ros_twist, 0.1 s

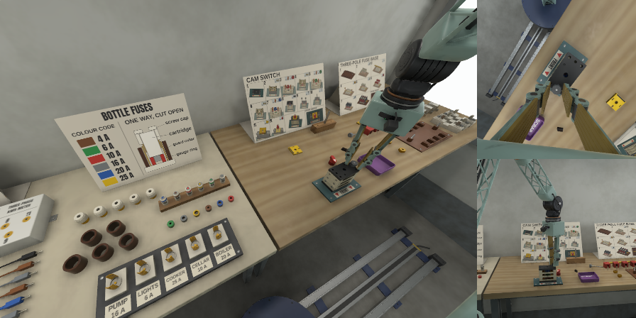R 628 -21 127, 0 0 -100, 28 96 0, 31. Base. Camera 55 238 602, 65 24 -72, 35 -94 0

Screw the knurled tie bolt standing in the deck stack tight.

twist: {linear: {x: 0.000, y: 0.000, z: 0.000}, angular: {x: 0.00, y: 0.00, z: -1.32}}
gripper: {position: 0.016}
cmd_vel: {linear: {x: 0.000, y: 0.000}, angular: {z: 0.00}}
